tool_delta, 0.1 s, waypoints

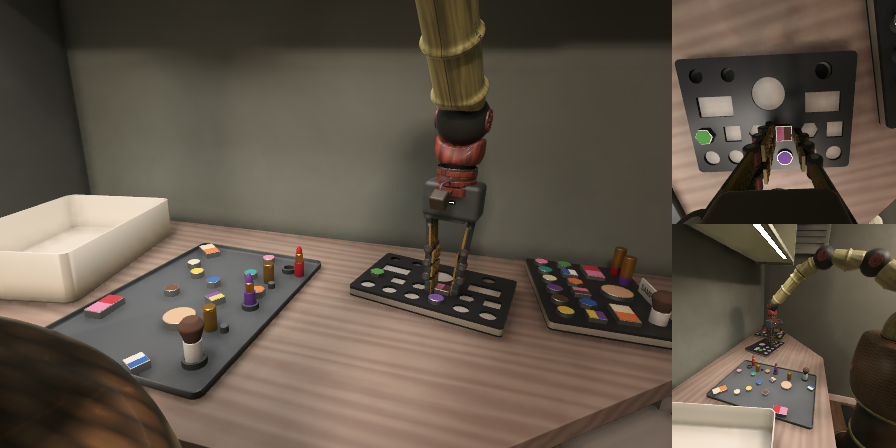R 199 309 638, 0 100 0, 87 0 -50, 29. Base. Camera 350, 1 31 95, 100 -2 0

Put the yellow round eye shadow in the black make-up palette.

R501499493500500500500 B500500500
